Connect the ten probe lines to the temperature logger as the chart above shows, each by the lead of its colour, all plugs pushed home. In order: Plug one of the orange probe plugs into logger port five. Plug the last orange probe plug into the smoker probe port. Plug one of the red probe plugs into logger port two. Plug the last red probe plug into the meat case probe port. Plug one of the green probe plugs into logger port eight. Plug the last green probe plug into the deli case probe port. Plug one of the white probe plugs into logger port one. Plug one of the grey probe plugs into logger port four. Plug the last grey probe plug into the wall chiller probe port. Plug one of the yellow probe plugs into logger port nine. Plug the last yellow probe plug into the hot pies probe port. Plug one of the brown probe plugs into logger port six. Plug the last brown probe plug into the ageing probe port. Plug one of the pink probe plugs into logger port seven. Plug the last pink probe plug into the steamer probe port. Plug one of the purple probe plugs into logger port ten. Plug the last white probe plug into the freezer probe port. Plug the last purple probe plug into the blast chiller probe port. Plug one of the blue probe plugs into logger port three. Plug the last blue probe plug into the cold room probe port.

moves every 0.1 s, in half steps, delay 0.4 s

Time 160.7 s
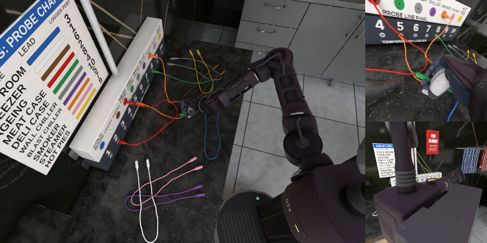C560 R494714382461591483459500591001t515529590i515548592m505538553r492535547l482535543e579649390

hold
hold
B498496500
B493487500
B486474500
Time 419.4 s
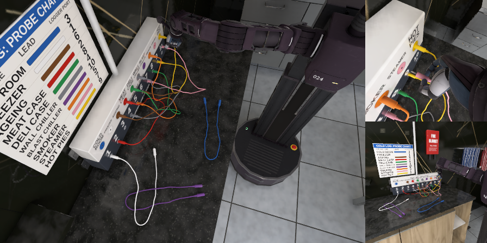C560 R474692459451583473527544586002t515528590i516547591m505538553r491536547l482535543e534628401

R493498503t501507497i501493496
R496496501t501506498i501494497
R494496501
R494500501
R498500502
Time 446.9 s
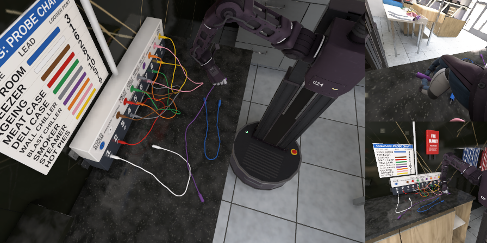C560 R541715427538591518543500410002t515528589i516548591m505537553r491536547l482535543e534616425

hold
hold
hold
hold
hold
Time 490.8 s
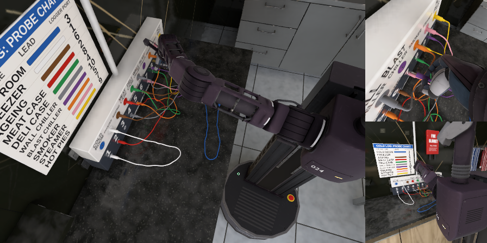C560 R463692426452583473527544586001t514529590i515547592m506538552r491536547l481535543e505632355

hold
hold
hold
hold
hold
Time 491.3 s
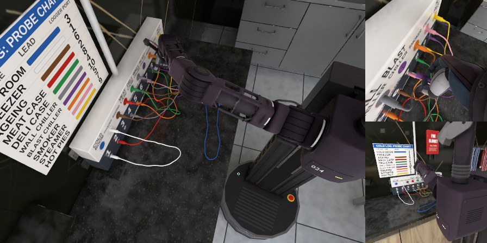C560 R463692426451583473527544586001t515529590i515548592m506538552r491536547l481535543e505632355

R501498496
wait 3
R500498498
R490498500
R479498504500498498500
R479498506
R485498504500498500500t500508497i501492496
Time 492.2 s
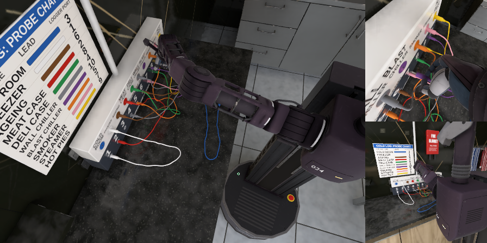C560 R463692426451583473527544586001t515529591i515548592m506538552r491536547l481535543e505632355

R492498501t500507497i501493496
R494498499
R494498499
R494498499
R496498499
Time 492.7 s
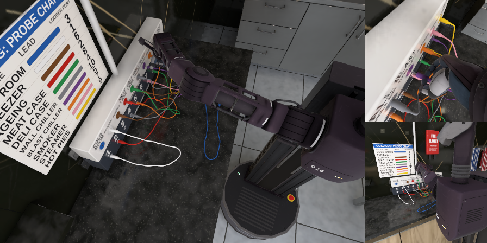C560 R459692427452583472526544586001t515529591i515548592m506538552r491536547l481535543e505635358

Rt502508496i502492495
Rt502510495i502490494
Rt502511495i502489494
Rt503512494i502488493
Rt503513493i502487492
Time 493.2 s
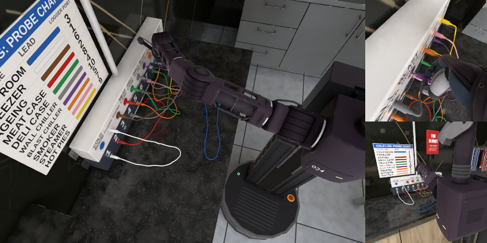C560 R458692428452583472526544586001t513529590i515548592m506538552r491536547l481535543e506637359

Rt504514492i501486491
hold
Rt504514492
hold
hold
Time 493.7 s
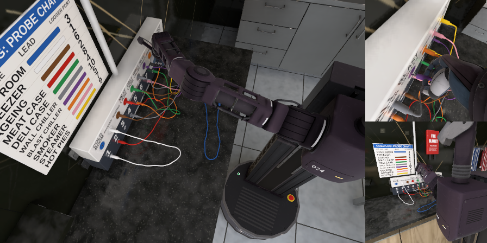C560 R457692428452583472526544586001t513529590i517548592m506538552r491536547l481535543e506637360

R507500495
R515500493
R520500491t503513493i503488493e501482494
R518498491t501508496i501492496
R514498492t501507497i501493497
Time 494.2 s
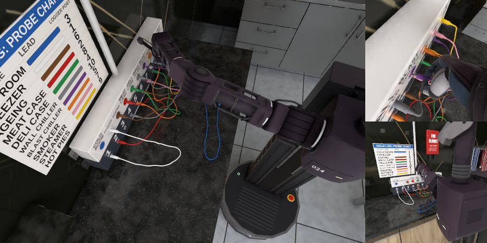C560 R457692428452583472526544586001t513529590i515548592m506538552r491536547l481535543e506637360

hold
hold
hold
hold
hold
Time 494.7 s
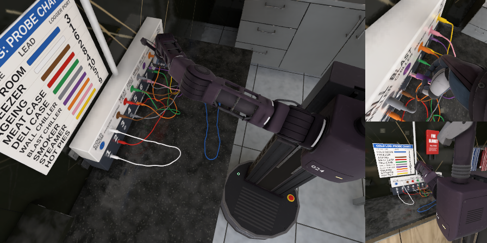C560 R461692427452583472526544586001t514529590i515548592m506538552r491536547l481535543e506633357

R498500500498508498500
R493502503497514495500
R491502503499512496500
R492500501
R492498501t501507497
R492498501i502493496
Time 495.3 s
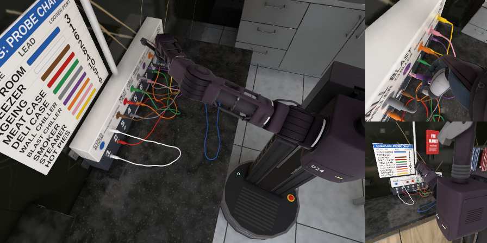C560 R460692427452583473527544586001t514529590i515548592m506538552r491536547l481535543e506634357

R492498499
R494498499
Ri501492496
Rt502509496i501491495
Rt503510495i501490494
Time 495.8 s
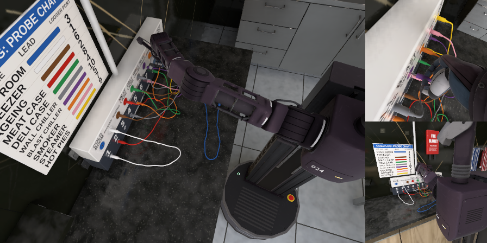C560 R458693428452584475533544584001t513529590i515548592m506538552r491536547l481535543e506637360

Rt503512494i500488492
Rt504513493i498488492
Rt505515492i497488492
Ri500486491
hold
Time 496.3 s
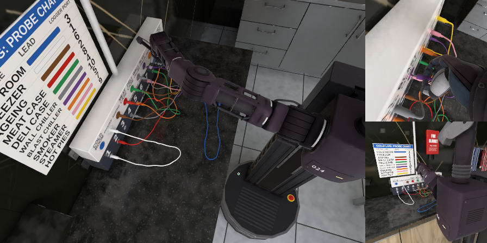C560 R458692428452584475533544584001t512529590i520547592m506538552r491536547l481535543e506638361

hold
hold
R509498495
R515498493
R520498491t505513493i502488492
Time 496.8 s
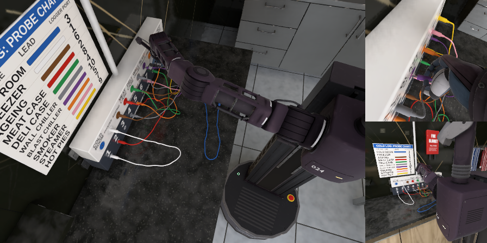C560 R457692428452584475533544584001t510529590i516547592m506538552r491536547l481535543e506638360

R518500491t504509496i501492496
R511498494t504507497i501493497
hold
Ri501493496
R503500496t502508497
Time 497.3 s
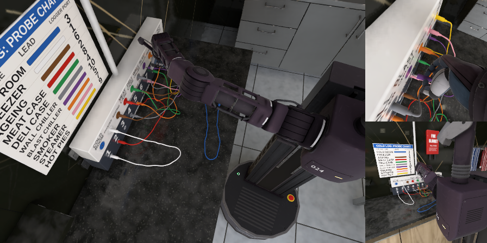C560 R459692427452584475533544584001t512529590i516547592m506538552r491536547l481535543e505636358

hold
hold
hold
R502496498503500509500
R500496498506502515500
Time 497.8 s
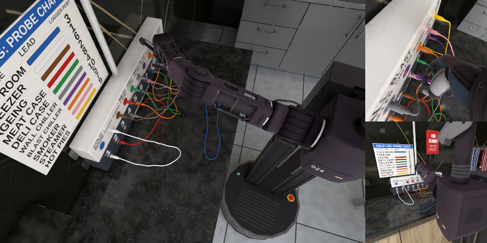C560 R460693427452584475533544584001t514529591i517548593m506538552r491536547l481535543e505635358

R500494498507502519500
R498496498507502517500
R494496499504502513500
R492498499
R492498501
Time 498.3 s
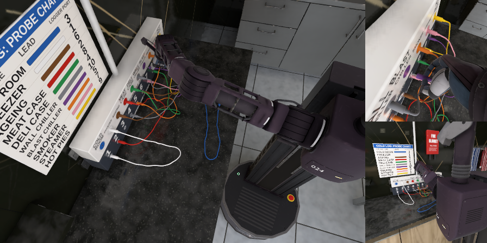C560 R460692427446581477530544584001t514529591i517548593m506538552r491536547l481535543e505633356

R494500501
R494498501
R494498499
hold
hold
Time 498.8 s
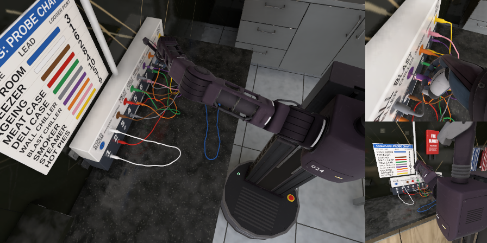C560 R458692428440578479528545585001t514529591i517548593m506538552r491536547l481535543e505632355

hold
hold
Rt501507497i501492495
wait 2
R498496498i500491494
R496494497t502509496i500490493
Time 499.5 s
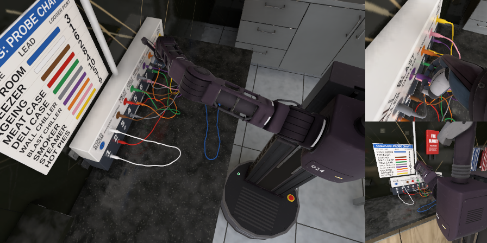C560 R457692428440578479528544585001t514529591i517548593m506538552r491536547l481535543e505633356

R496498497t502511495i500488492
R496506497t503513493
R497504495t503514492i499486491
R499498496t504515492i501485490
hold
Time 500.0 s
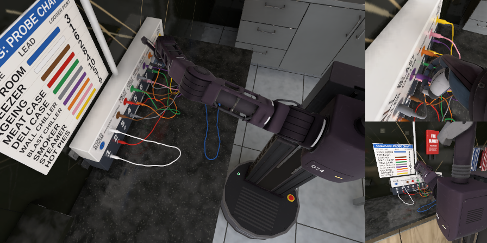C560 R457691429440578479528545585001t513529591i518548592m506538552r491536547l481535543e505633356

hold
hold
hold
hold
Rt505519488i504481486
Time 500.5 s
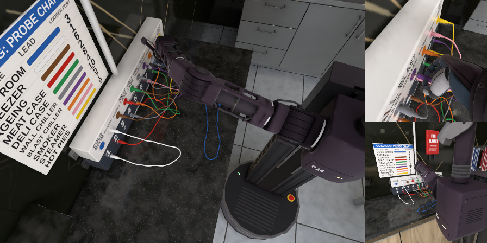C560 R456692428440577479528544585001t512530590i516548592m506538552r491536547l481535543e505634357

R498498498t505521487i504480485
R494498497500502500500
R490498498500504498500
R486498498498504498500
R482498499498504498500
R484498499500504498500
R482498499500504498500
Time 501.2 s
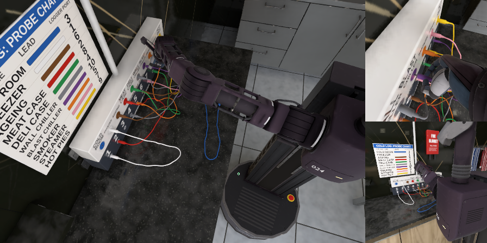C560 R456692429440577479528545585000t512530590i515548592m506538552r491536547l481535543e505634357

R480498501
R478500500
hold
hold
hold
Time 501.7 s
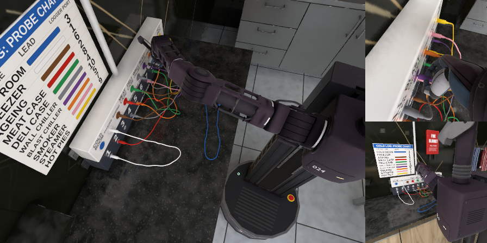C560 R454691429441579481533545583000t510530590i515548592m506538552r491536547l481535543e505637358

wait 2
R492498497t504511495i502488494
R497498495t500500501i500499500
R499498496t500498500i500502500
R501498494t500495500i498504499
Rt501491501i499509499m500499502r500500501l500500501
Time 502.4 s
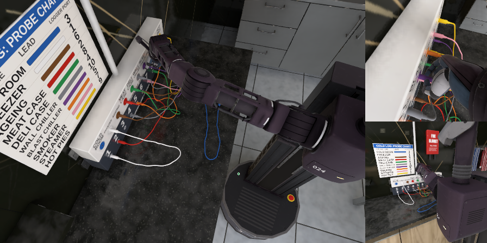C560 R453691429441579481533545583000t509531589i515548592m506538552r491536547l481535543e505638359

R507494495t503491501i498509499m500499505r501497503l501498504
R518482501t504496500i498505499r500499504l500499503
R530466503i499500500m500500505r500498504l501499504
R553454497t502501500m500500505r500500505l500499503e505458481
R573450486m500500504e508440467
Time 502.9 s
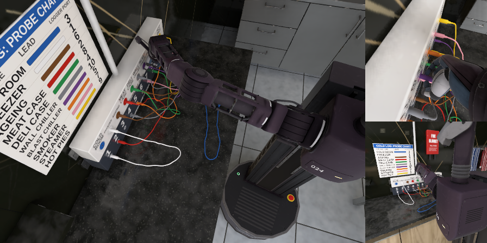C560 R452691429441579481533545583007t509525590i516553592m506537553r491536547l481535543e505637358

R584456474t501500500m500500503r500500502l500499502e509436459
R578466469t501500500r500500501
R568476469r500500501
R553484475
R531492485
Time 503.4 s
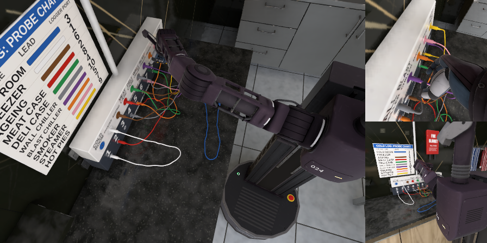C560 R462683429441579481533545583013t513522590i514557592m506537561r492534554l482533548e506628354

R513496494
hold
hold
hold
hold
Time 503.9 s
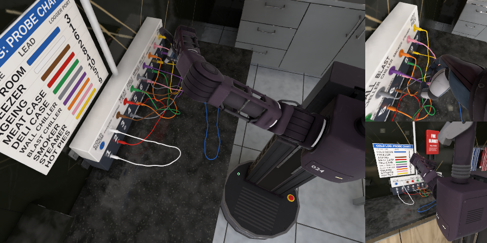C560 R477678423441579481533545583013t514522590i514557592m506537562r492534555l482532550e508618346

R523512486502502500500
R543526473502508498500
R556532467507518495500
R554532467509528493500e496496455
R552532468512532490500
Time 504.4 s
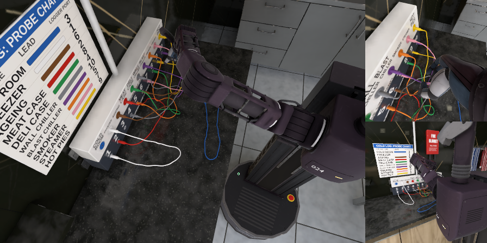C560 R477678423441579481533544583013t514522590i514557592m506537562r492534555l482532550e508618346

R552532468512534490500
R552532470510534490500
R550532470510536488500
R550532470508536487500
R549530472508534487500
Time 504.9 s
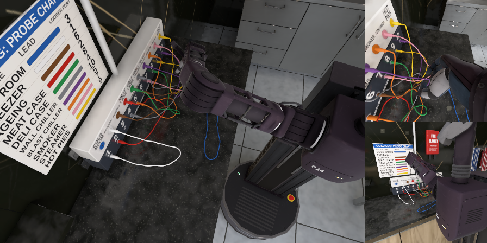C560 R490686416443582499551536578013t514522590i514557592m506537562r492534555l482532550e508616336

R551530472508534487500
R551532472507534485500
R552532470505536485500
R550530470504536487500
R549530472504534487500
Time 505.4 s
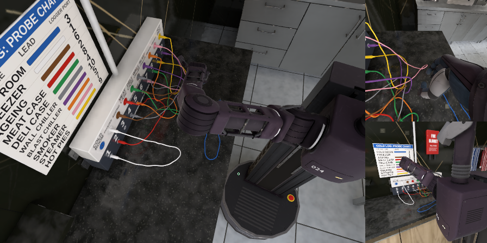C560 R503694410455586522575524561013t514522590i514557592m506537562r492534555l482532550e505624324

R549530474503534484500
R549532474503534484500
R547532474502534486500e498550489
R547534472500530488500e499540496
R545534475500524490500e498530498
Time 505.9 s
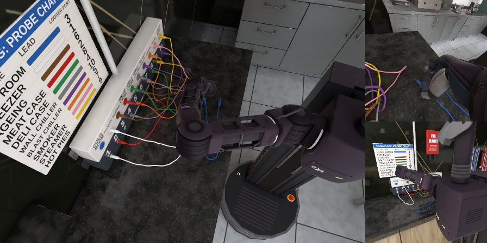C560 R516702404475589537593511536013t514522590i514557592m506537562r492534555l482532550e502638314

R540538480499514494500
R529536485
R516524491500502500500
hold
hold
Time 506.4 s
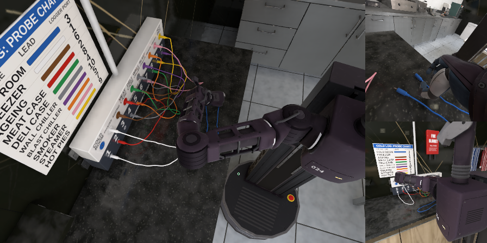C560 R528711398495590543599500512013t514522590i514557592m506537562r492534555l482532550e501650311

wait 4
R502500500
hold
hold
hold
R482508519
R463520540
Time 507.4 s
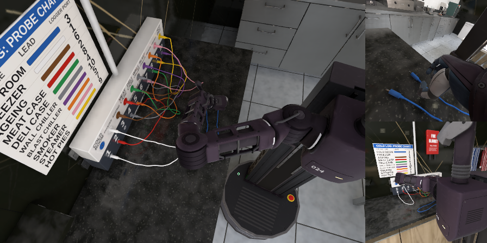C560 R531715396496590542599500510013t514522590i514557592m506537562r492534555l482532550e501652312

R450536554
R450546552e493534554
R466552535
R483554515
R497544504
R500530498
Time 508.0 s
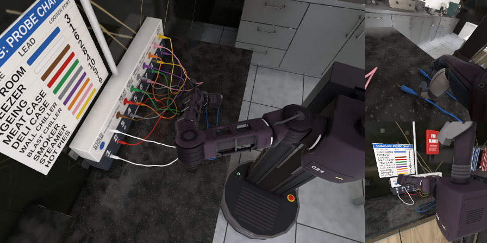C560 R524719403496590542600500510013t514522590i514557592m506537562r492534555l482532550e500657318

R500516498
hold
hold
hold
hold
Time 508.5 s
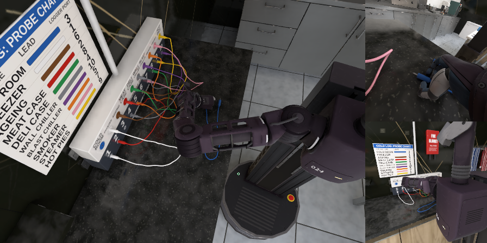C560 R519731408496590542599500510013t514522590i514557592m506537562r492534555l482532550e500664325

Rt500505501i500496501
hold
Ri501496500
Ri500495500
R502504498t499502500
Rt499498500i500499500
Rt500507496i502492496m500500499r500500499l501501499
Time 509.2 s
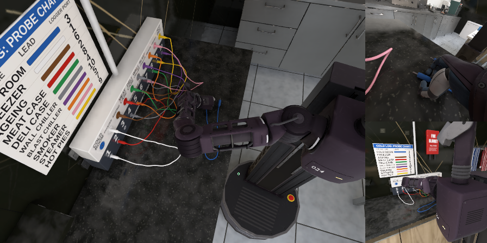C560 R519731408495590543599500510009t515524590i515554591m506537562r492534555l482532550e500664325

Rt501516492i503485491m500500497r500500497l501501498
Rt502521488i504482487
Rt502519490i503484489m500500497l500500498
Rt502520489i503483488m500500497r500500498l500500498
Rt502519490i504483489r500500498
